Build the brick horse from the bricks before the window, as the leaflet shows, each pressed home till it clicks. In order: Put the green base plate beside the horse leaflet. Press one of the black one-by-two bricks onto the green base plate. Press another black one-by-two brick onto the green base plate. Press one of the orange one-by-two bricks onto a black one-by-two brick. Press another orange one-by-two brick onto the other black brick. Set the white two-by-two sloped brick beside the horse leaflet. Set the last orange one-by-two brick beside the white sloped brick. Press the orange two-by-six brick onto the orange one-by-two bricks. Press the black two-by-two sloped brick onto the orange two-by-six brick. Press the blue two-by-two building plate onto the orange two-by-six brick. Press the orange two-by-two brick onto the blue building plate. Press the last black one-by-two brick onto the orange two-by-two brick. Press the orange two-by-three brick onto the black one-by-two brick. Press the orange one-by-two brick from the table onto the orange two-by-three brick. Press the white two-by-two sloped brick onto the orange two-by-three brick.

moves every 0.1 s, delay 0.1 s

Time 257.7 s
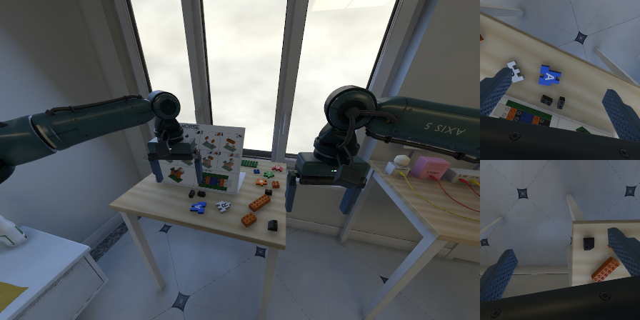C528 R544566314499600500400499505110e610523283 L456570348500600501400500505110e401527297

hold
B502502500
B507506502
B514511503
B521517505
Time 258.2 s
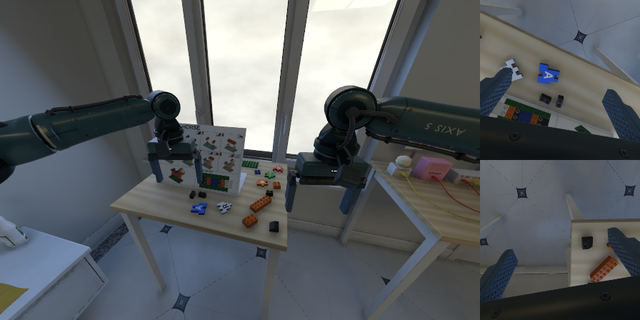C528 R544566314499600500400499505110e610523283 L456570348500600501400500505110e401527298

B527523506
B533527508
B537531509
B541534509
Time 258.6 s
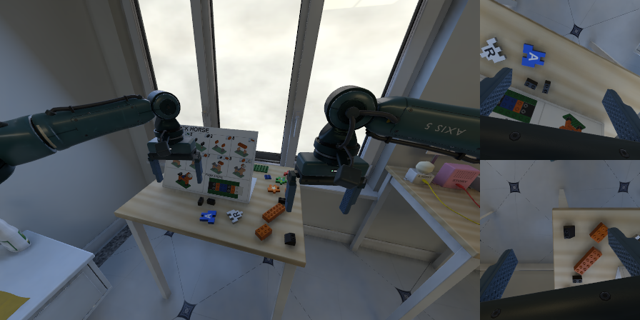C528 R544566314499600500400499505110e612523280 L456570348500600501400500505110e403527296

B544536509
B545537510
B544537511
B544537510
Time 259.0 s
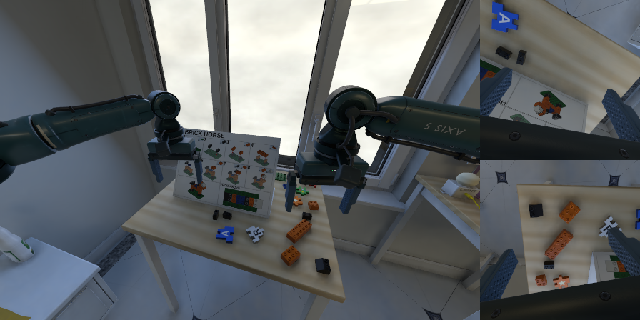C528 R544566314499600500400499505110e610523283 L456570348500600501400500505110e401527297

B542535510
B539532509
B534528508
B530525507
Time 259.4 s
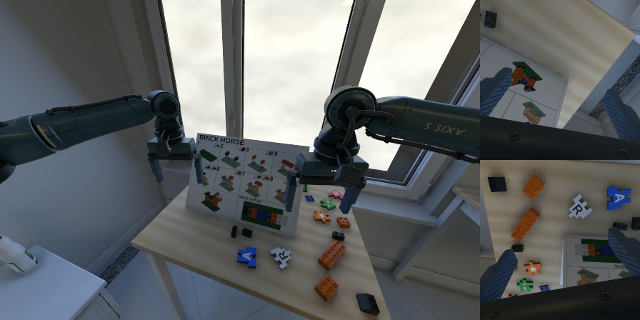C528 R544566314499600500400499505110e610523283 L456570348500600501400500505110e401527297

B524520505
B517514504
B510508502
hold
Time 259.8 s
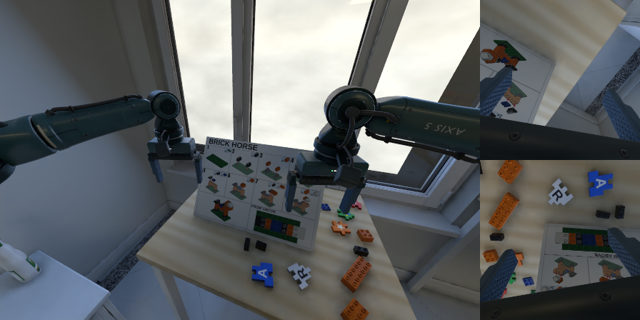C528 R544566314500600500400500505110e610523282 L456570348500600500400500505110e402527297

hold
R505494507501501504500
R510487516501502508500
R515481525502502512500
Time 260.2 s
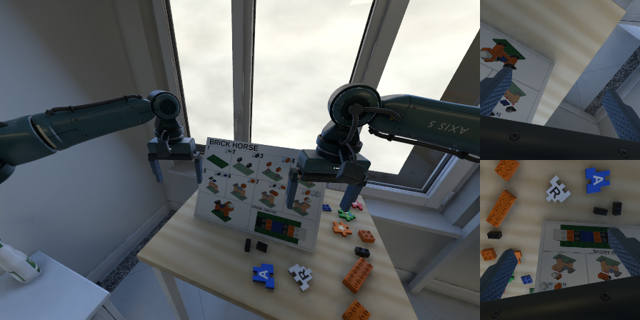C528 R546563317494600501400494506110e612524281 L456570348500600501400500505110e401527297

R518476531502503515500
R522471536503504518500
R526466541504504520500
R527464544505504521500
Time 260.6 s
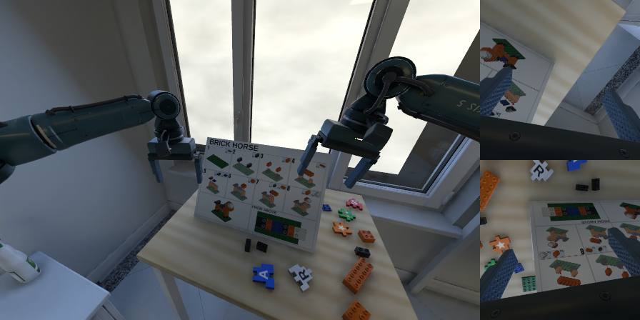C528 R557549334466594507407465511110e617527277 L456570348500600501400500505110e401527297

R528463545505505522500e501500499
R528463545505505521500
R527464543506505520500
R524467540505504519500
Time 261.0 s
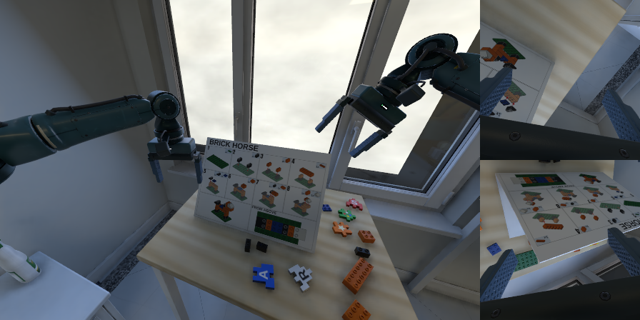C528 R567536350442580515421440513110e615527279 L456570348500600501400500505110e401527298

R521471535505504516500
R516476527504503513500
R512482520503503509500
R507490512502502505500
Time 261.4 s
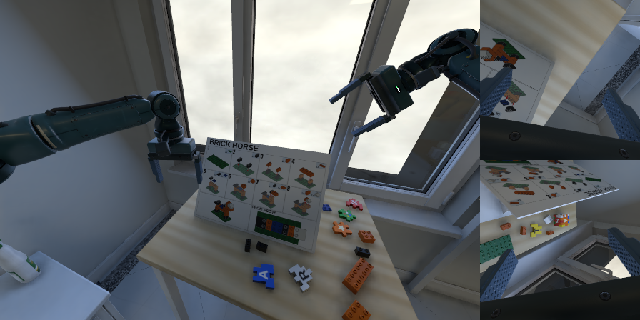C528 R575526362428566522435425512110e609525285 L456570348500600501400500505110e401527297

hold
hold
hold
hold
hold
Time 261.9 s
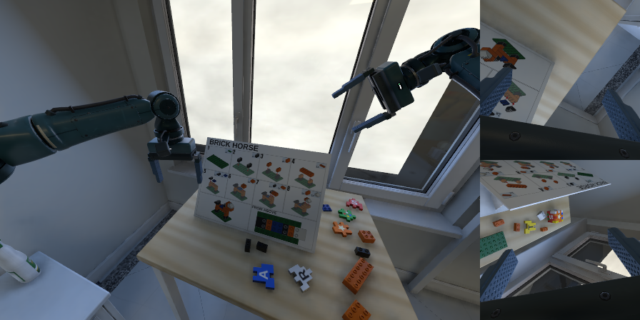C528 R575525363427565523436424512110e608525285 L456570348500600501400500505110e401527297

hold
R499500501
hold
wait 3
R500505500e500504500 L500505500e500505500
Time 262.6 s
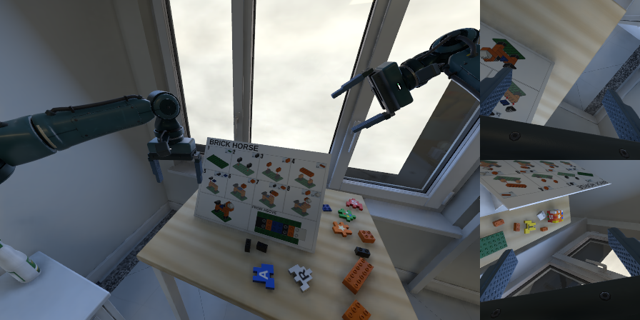C528 R575525364427565523436424512110e608525285 L456570348500600501400500505110e401527297

R500512500e500511500 L500512500e500513500
R500518500e499517500 L500518500e500518500
R500516500e499516500 L500516500e500516500
R500509500 L500509500e500510500
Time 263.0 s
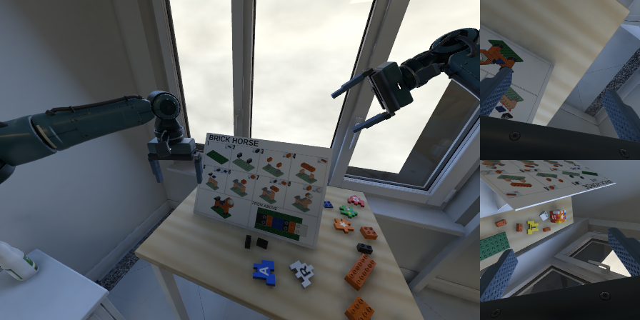C528 R575525364427565523436424512110e607524285 L456570348500600500400500505110e401526297

hold
hold
hold
hold
hold
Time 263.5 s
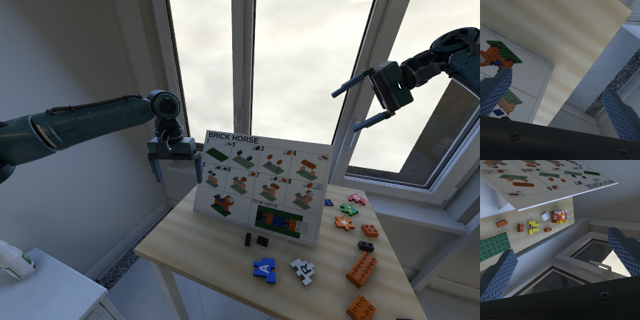C528 R575525364427565523436424512110e607524285 L456570348500600501400500505110e401527297

B506499507
B516496523
B528492540
B533490548
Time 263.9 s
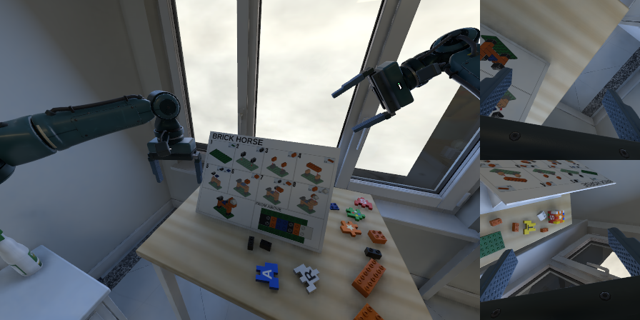C528 R575525364427565524436424512110e608524286 L456570348500600501400500505110e401527298

B530490543
R500500499 B519494527
hold
hold
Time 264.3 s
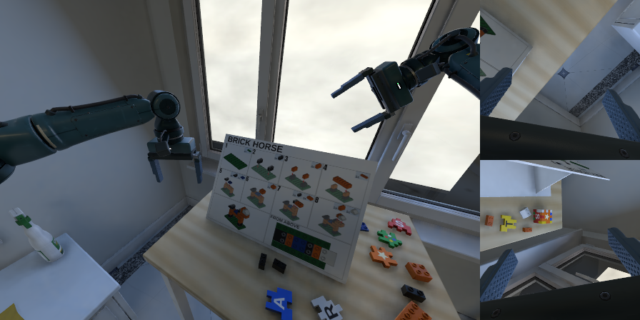C528 R575525363427565523436424512110e608524285 L456570348500600500400500505110e401527297

hold
hold
hold
hold
R503511501499508497500
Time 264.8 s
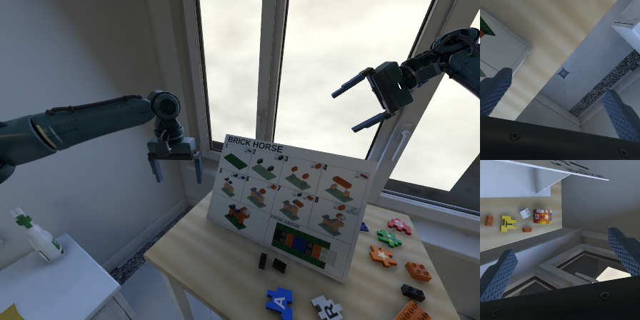C528 R575525363427565523436424512110e608524285 L456570348500600501400500505110e401527297

R507523503497516493468
R511533503495524490500
R513539504494529488500
R514543503492531488500
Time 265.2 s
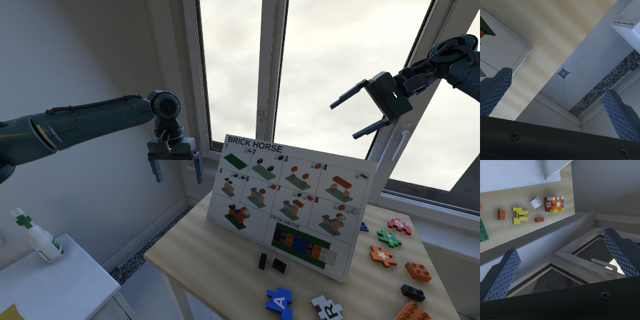C528 R579537365447575539434435538089e617528277 L456570348500600501400500505110e401527298

R515544502490532489500
R515544501488533491500
R515543500487533492500
R514543499486532493500
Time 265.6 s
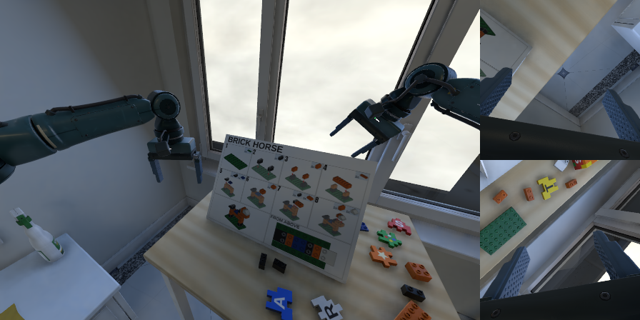C528 R585556365479588542453453575078e619529275 L456570348500600501400500505110e401527298

R514543498486533495500
R513542498485533497500e489501513
R512544498485533498500e486501516
R510543497485532500500
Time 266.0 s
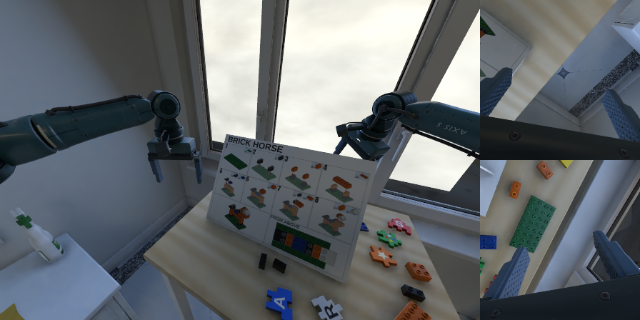C528 R590572365499596529488471595078e614530280 L456570348500600501400500505110e401527298

R510542496485533502500
R509541496485533505500
R506539497487530505500
R504534498492520504500
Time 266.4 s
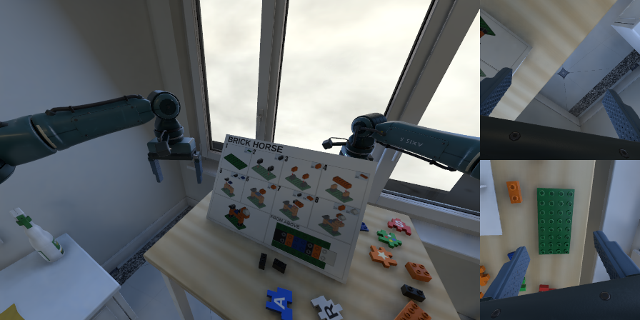C528 R594590363502600506534493594078e608536288 L456570348500600501400500505110e401527297

R503527499496510502500
R502515500499504501500
hold
hold
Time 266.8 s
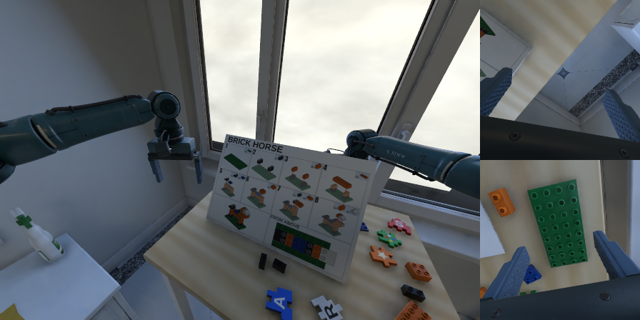C528 R595599363500600500548500588078e607539289 L456570348500600501400500505110e401527297

hold
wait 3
R501499499
hold
hold
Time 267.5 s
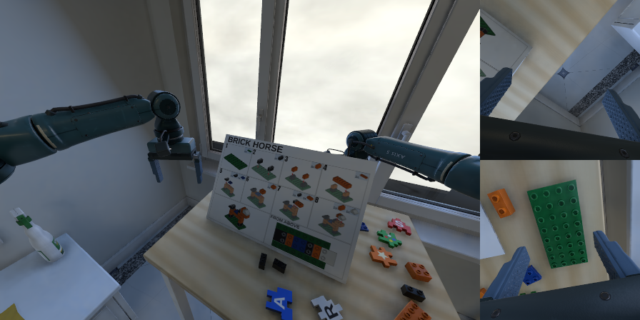C528 R595599363500600500548500588078e607539289 L456570348500600501400500505110e401527297

hold
R500511502500501500500
R500522503
R499527503500501501500
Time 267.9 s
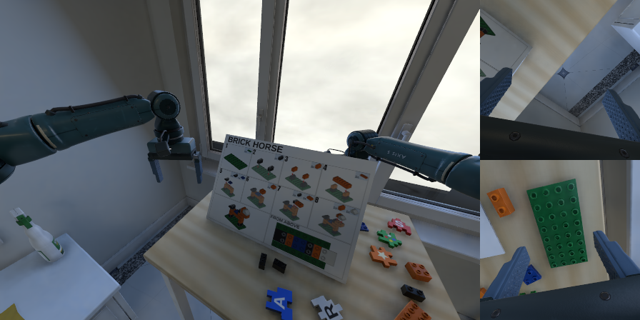C528 R595602363500600500548500588078e606541290 L456570348500600501400500505110e401527298

R499523501
R500517500
R501511500
hold
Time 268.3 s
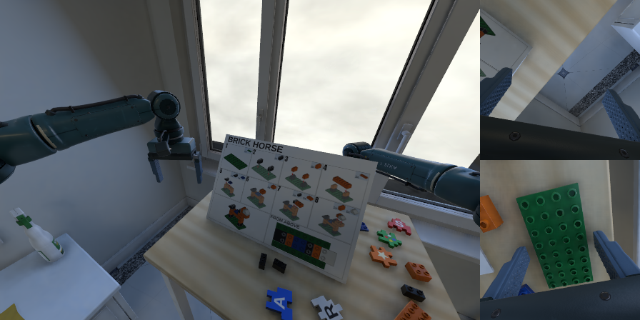C528 R595611363499600500549500587078e606545290 L456570348500600501400500505110e401527297

R500501500
hold
hold
R500500500500500500460
R500500500500500500460
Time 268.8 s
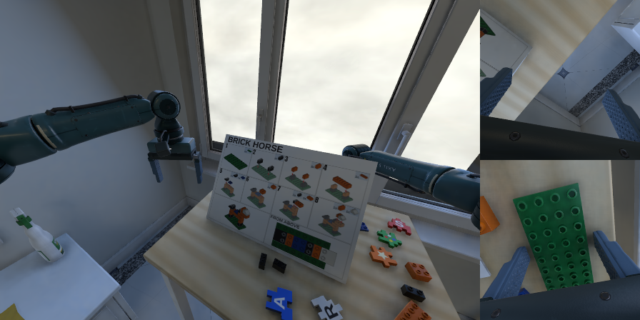C528 R595611363499600500549500587077e606545290 L456570348500600501400500505110e401527297

R500500500500500500460
R500500500500500500460
R500500500500500500490
R500500500500500500490
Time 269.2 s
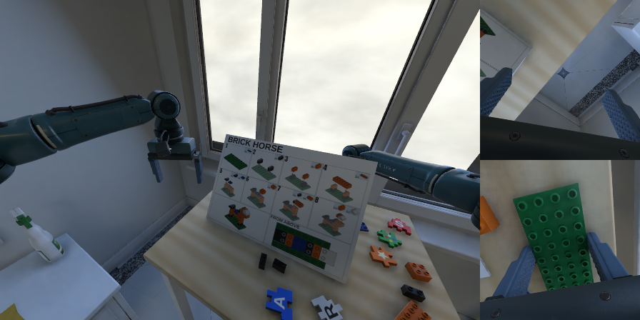C528 R595611363499600500549500587062e606545290 L456570348500600501400500505110e401527297

R500493500500500500490
R499482500
R498468499501499502500
R497458498502498504500
R496449496503498507500
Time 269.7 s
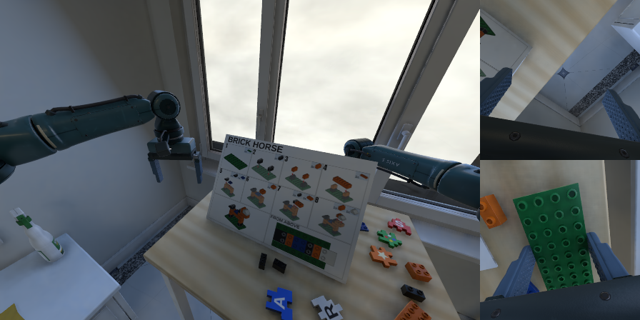C528 R595602363498600501548500588062e608540289 L456570348500600501400500505110e401527297

R494440495504497509500
R492435494505496512500
R490433493506495514500e510479485
R489434491506495514500e507479489
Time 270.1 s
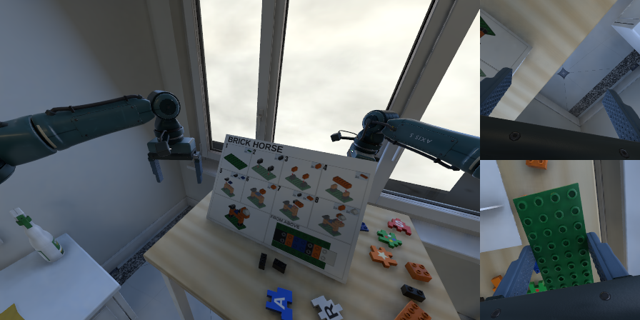C528 R591573361480598509543500590062e612532283 L456570348500600501400500505110e401527297

R486434490505495513500e503480491
R481436487504496510500
R475440483502496505500
R467450478499498497500
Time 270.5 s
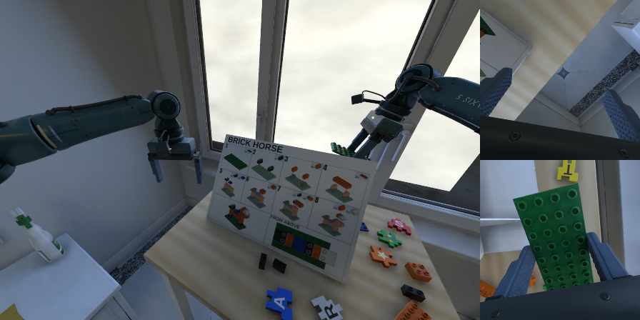C528 R585549356466593514537500593062e613523280 L456570348500600501400500505110e401527298

R459460474495500489500
R453473470492502482500
R450486467491503477500e469463506
R450498465491503477500e467458499
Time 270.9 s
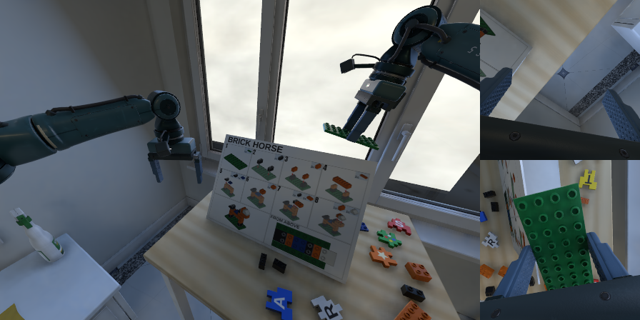C528 R564534343489599505538500592062e604511282 L456570348500600500400500505110e401527297

R452509462493502482500e471462495
R455524463495502491500e485480496
R460538467499501500500
R460546472501500504500
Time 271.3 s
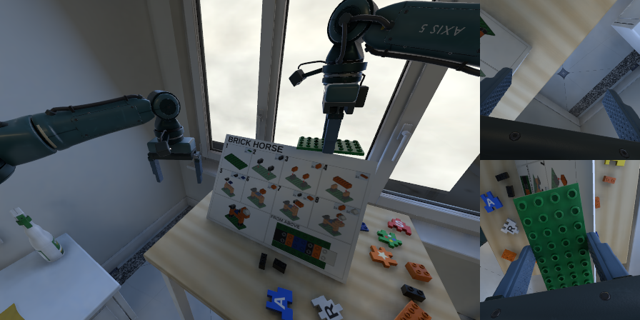C528 R547540330506600498541499591062e597501281 L456570348500600501400500505110e402527298

R459547476501501505500
R456547479
R454547481500501503500
R453547483501502502500
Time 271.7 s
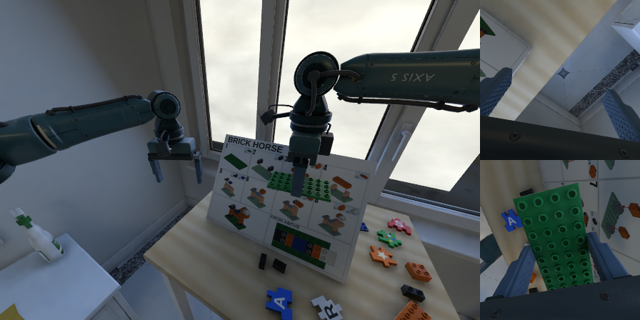C528 R527562319502600499542500591062e592505286 L456570348500600501400500505110e401527297

R453546484501502502500
R453545484500502502500
R453545484500502502500
R455545485500502501500
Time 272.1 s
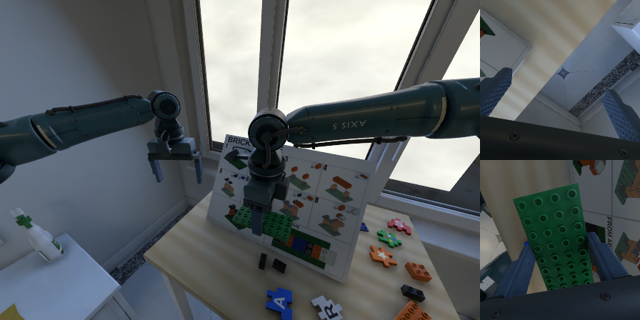C528 R510579313501600500545500589062e577510296 L456570348500600501400500505110e401527297

R457542486501502501500
R462538488
R469533490
R480529494500501501500
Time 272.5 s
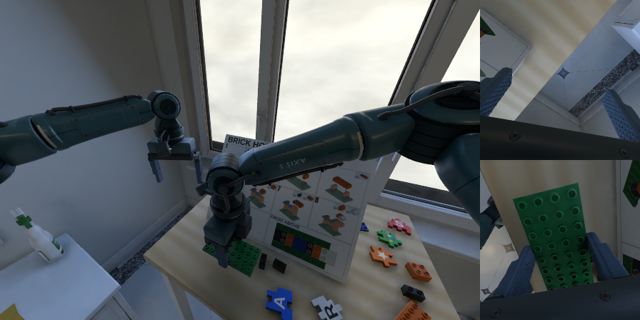C528 R491598307501600500547499588062e560517302 L456570348500600501400500505110e401527297

R491528498
R498525499500500501500
R500520500
R500514500
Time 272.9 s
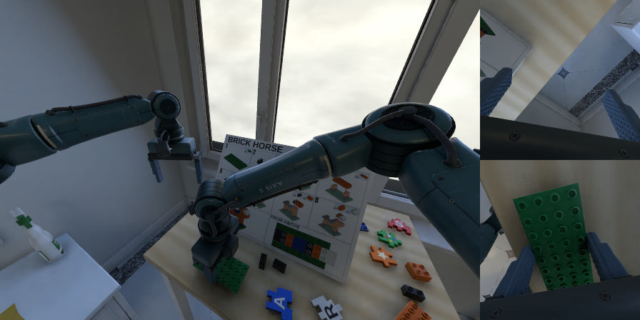C528 R489608306500600500548500588062e557522304 L456570348500600501400500505110e401527297

R500510500
R500505501
hold
hold
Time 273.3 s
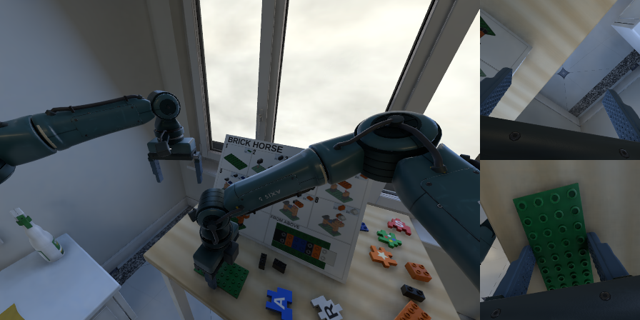C528 R489611306500600500547500588062e556524304 L456570348500600501400500505110e401527298

R500500500500500500500
hold
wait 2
R500500500500500500516
hold
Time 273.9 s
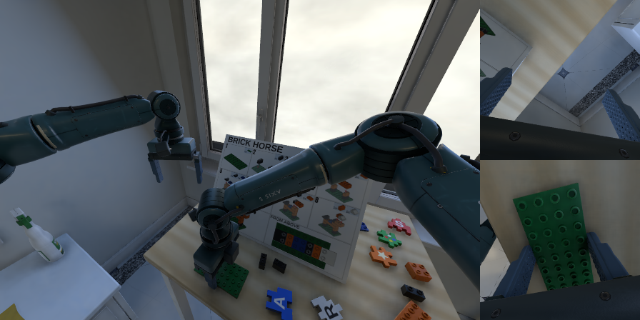C528 R489611306500600500547501588067e556524304 L456570348500600501400500505110e401527297

hold
hold
R500497500
R500488500501500500500
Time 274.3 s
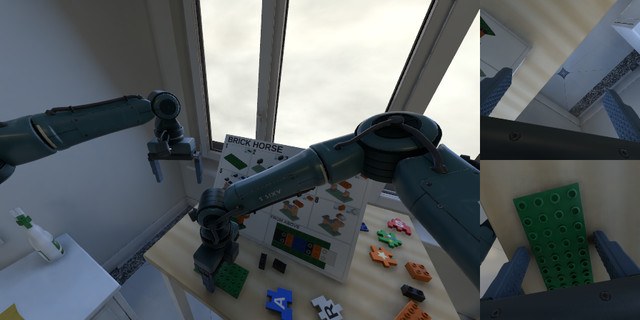C528 R489610306500600500548501588078e556524304 L456570348500600501400500505110e401527297

R500480500
R500474500
R500476500
R500486500
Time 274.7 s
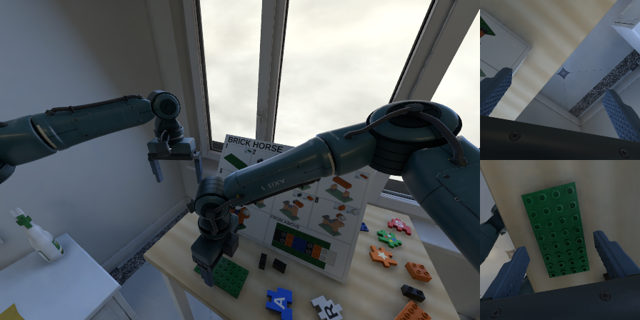C528 R489601306499600501547500588078e558519302 L456570348500600501400500505110e401527298

hold
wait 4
R500501501
hold
hold
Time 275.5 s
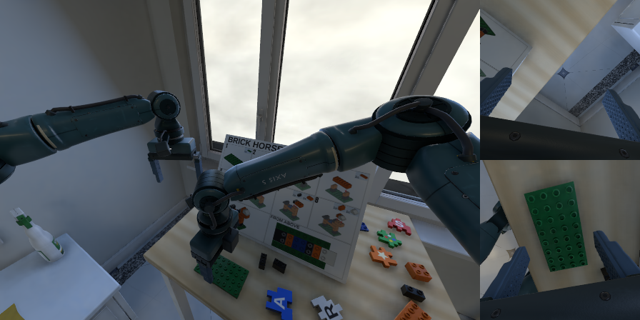C528 R489600306500600500547500588078e559518302 L456570348500600501400500505110e401527297

hold
R507491503501501502500
R515482507502501504468 L501501499500501500500
R522473512503501507500 L510503494500508500500
